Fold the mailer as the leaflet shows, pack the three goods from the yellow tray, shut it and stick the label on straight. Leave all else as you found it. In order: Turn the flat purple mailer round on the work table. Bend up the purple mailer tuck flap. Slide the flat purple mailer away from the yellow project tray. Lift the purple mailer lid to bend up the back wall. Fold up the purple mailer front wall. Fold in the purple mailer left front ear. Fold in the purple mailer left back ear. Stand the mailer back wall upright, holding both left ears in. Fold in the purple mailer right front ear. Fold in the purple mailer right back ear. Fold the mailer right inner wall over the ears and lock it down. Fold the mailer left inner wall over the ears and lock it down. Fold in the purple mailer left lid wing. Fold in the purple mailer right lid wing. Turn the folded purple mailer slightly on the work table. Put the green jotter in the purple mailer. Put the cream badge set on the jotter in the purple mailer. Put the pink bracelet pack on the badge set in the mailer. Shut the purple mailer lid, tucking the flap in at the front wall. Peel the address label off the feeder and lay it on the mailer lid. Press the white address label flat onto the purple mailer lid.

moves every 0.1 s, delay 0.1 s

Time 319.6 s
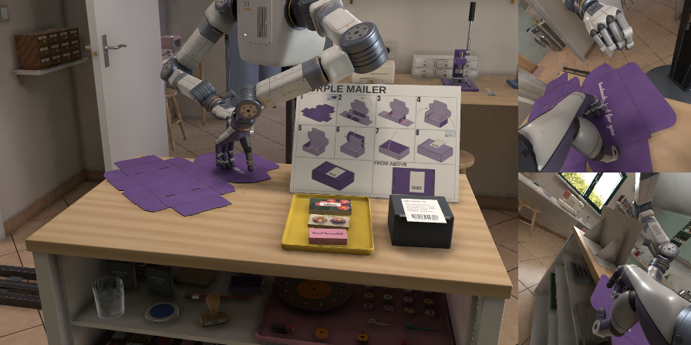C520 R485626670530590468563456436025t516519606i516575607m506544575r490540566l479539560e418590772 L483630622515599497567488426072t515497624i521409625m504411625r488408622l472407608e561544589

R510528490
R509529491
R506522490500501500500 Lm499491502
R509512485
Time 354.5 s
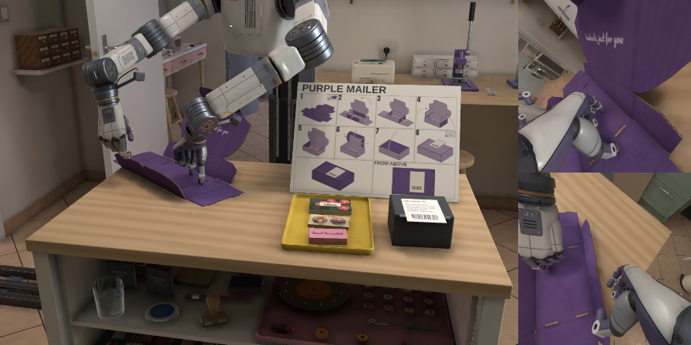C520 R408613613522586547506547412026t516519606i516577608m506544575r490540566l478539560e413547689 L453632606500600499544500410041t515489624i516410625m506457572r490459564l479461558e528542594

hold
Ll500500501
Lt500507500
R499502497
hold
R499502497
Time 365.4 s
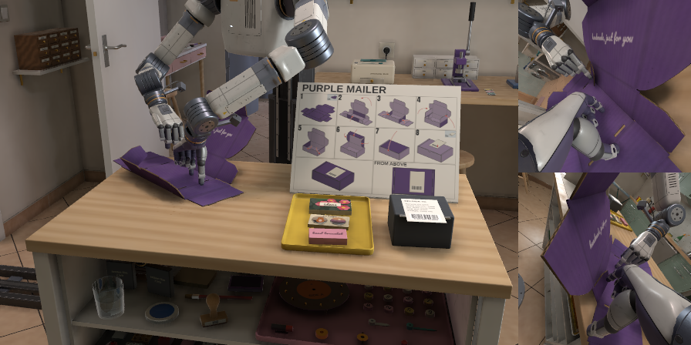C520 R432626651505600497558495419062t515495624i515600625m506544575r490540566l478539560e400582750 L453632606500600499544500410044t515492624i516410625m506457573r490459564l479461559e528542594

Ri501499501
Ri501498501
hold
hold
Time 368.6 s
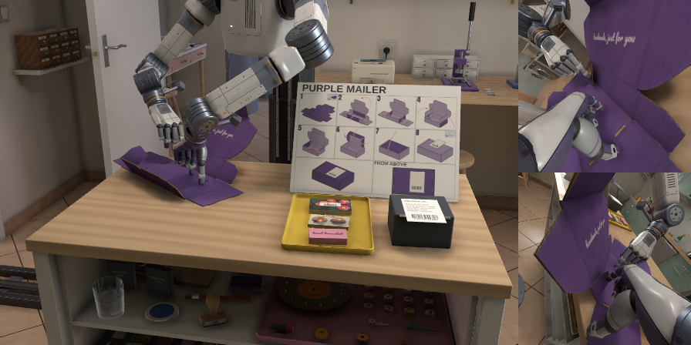C520 R429624652503600496559495419062t515495624i515601623m506544575r490540566l478539560e398581751 L453632606500600499544500410044t515492624i516410625m506457573r490459564l479461559e528542594

R468489512494500509500i500499502
R472492521493501511500i499497502
R478495527494501512500i499496502
R482497524496500510500
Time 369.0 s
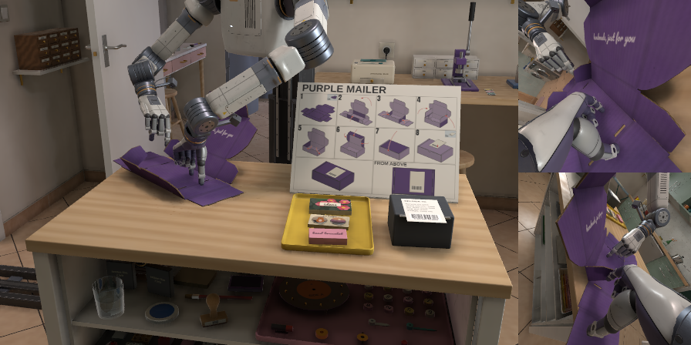C520 R417620659488598486558495419061t515495624i515600625m506544575r490540566l478539560e394576764 L453632606500600499544500410044t515492624i516410625m506457573r490459564l479461559e528542594

R489497507497499500500i500499501
R494496487497498488500
R496496477496498482500
R496495475495498481500
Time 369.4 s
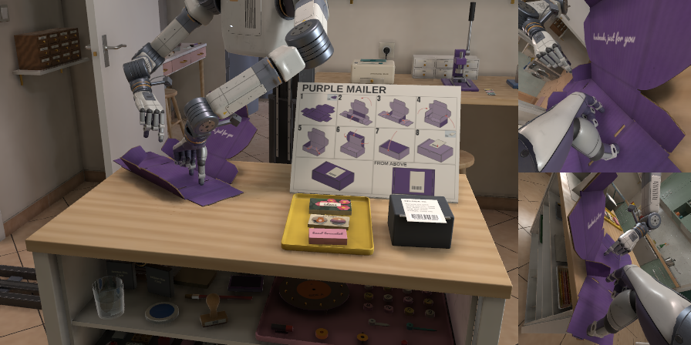C520 R414618659496598481559487421061t515495624i515599626m506544575r490540566l478539560e393575767 L453632606500600499544500410044t515492624i515410625m506457573r490459564l479461559e528542594

R497496477495498482500
R497496477496498482500
R497497477496497481500
R497496476495498481500
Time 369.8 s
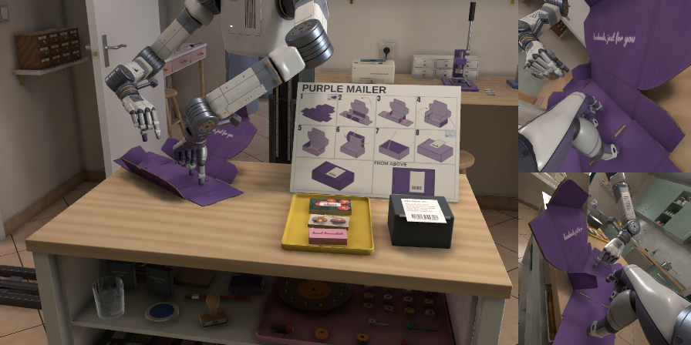C520 R415615648526593475555464424061t515495624i515599626m506544575r490540566l478539560e396578757 L453632606500600499544500410044t515492624i516410625m506457573r490459564l479461559e528542594

R497497477495498482500
R497498479496498483500
R498499486498499489500
R499500493
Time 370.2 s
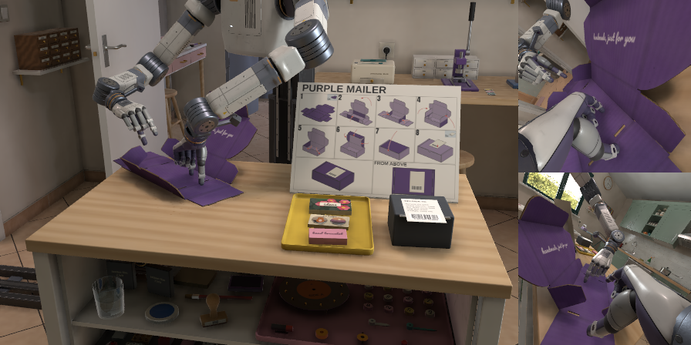C520 R415613641547583471546448428061t515495624i515599626m506544575r490540566l478539560e400581747 L453632606500600500544500410044t515492624i516410625m506457573r490459564l479461559e528542594

R499501498500500500500
R499502498
hold
hold
Rt517510502i501508497m500500505r500500501
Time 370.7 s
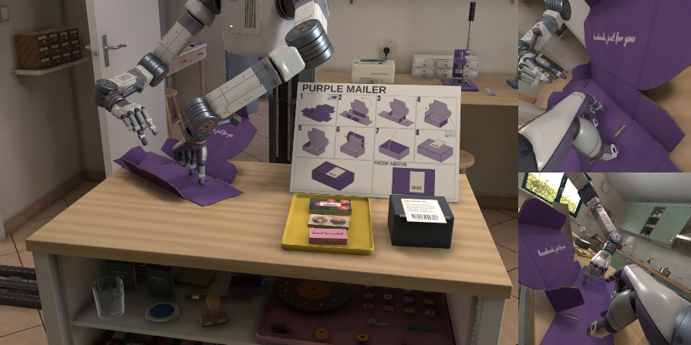C520 R415613640547583471547448428061t515495624i515599626m506544575r490540566l478539560e400582747 L453632606500600499544500410044t515492624i516410625m506457573r490459564l479461559e528542594

Rt545534496i504522491m499509529r500500517l501499504
Rt557561479i508532483m498551550r496527548l497508529
Rt538579460i509534476m498595530r493579546l487544544
Rt502575454i508523481m500594499r493598515l479577524
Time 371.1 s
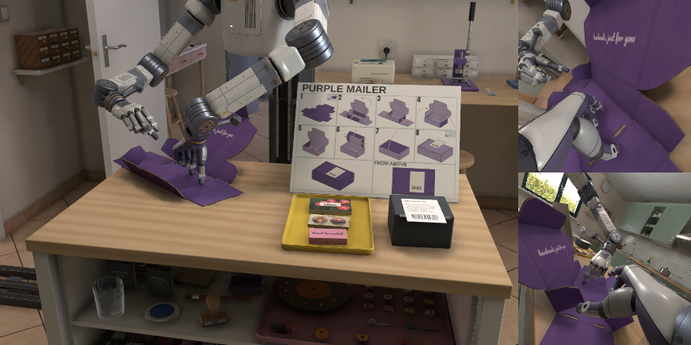C520 R415613640547583471547448428044t569539614i521626613m504571620r488550603l480541579e400582747 L453632606500600499544500410044t515492624i516410625m506457573r490459564l479461559e528542594

Rt483550468r496576483l484574495
Rt481525484i502504495l494542481
Rt490507498m500508491r500511490l501510492
Rt512491503r500504496l501504496
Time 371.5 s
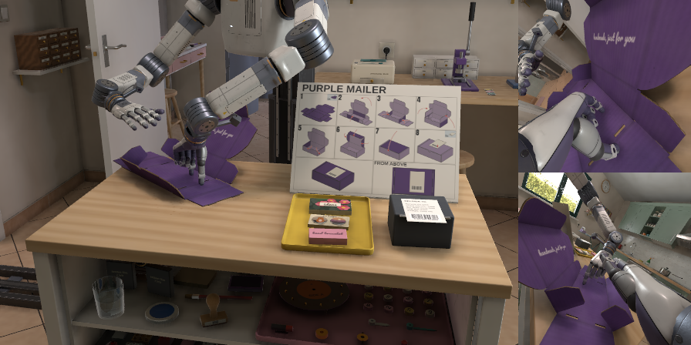C520 R415613640547583471547448428028t560603573i527643598m505649607r482642600l459620588e400582747 L453632606500600499544500410044t515492624i516410625m506457573r490459564l479461559e528542594

Rt523481506m500504496l501503497
Rt521481506
Rt518477507
Rt514475508
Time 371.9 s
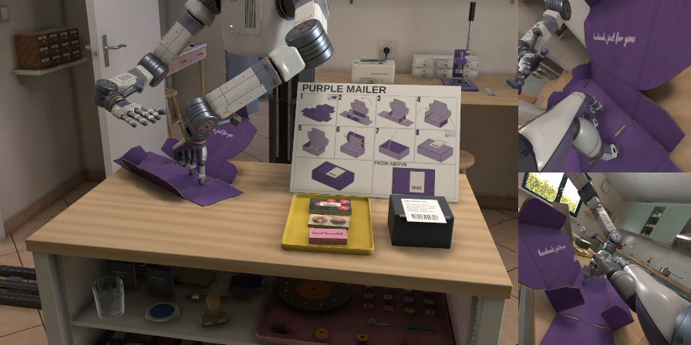C520 R415613640547583471547448428046t578587579i527643597m504654602r482645597l460623585e400582747 L453632606500600499544500410044t515492624i516410625m506457573r490459564l479461559e528542594

Rt512472509
Rt508467510
Rt504466509
Rt502467507
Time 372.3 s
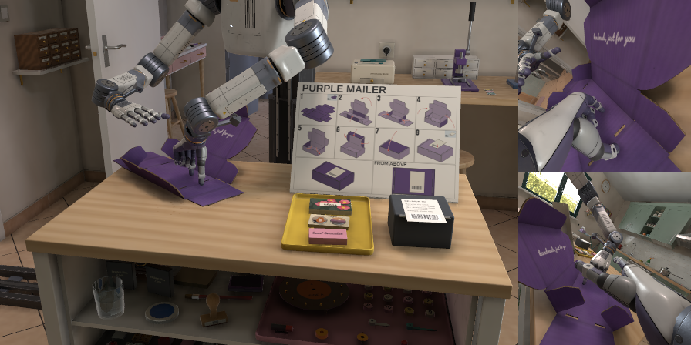C520 R415613640547583471547448428078t594555590i527643597m504654602r482645597l460623585e400582747 L453632606500600499544500410044t515492624i516410625m506457573r490459564l479461559e528542594

Rt502467502
Rt499467500
Rt496468499
Rt495472496
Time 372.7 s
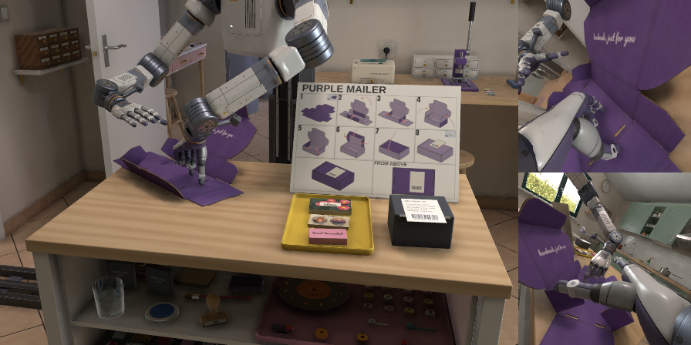C520 R415613640547583471547448428096t596513596i527643597m504653602r482645597l460623585e400582747 L453632606500600499544500410044t515492624i516410625m506457573r490459564l479461559e528542594

R499504497t497486498
R501518492502498498500t499491497
R503533486502497497500
R508538481502498497500
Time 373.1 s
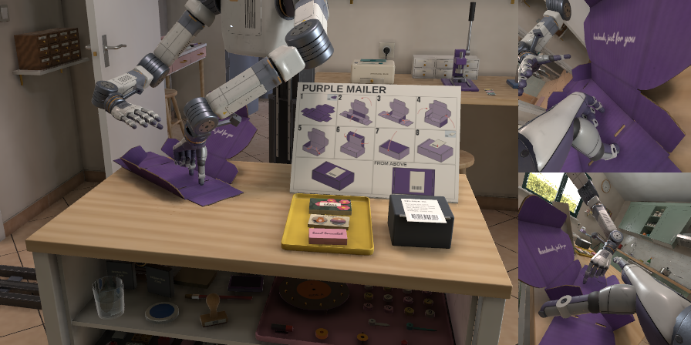C520 R416616640548583472547449428096t592488594i527643597m504654602r482645597l460623585e401582745 L453632606500600499544500410044t515492624i515410625m506457573r490459564l479461559e528542594

R511534480
R507527486
R502520494
R500513499
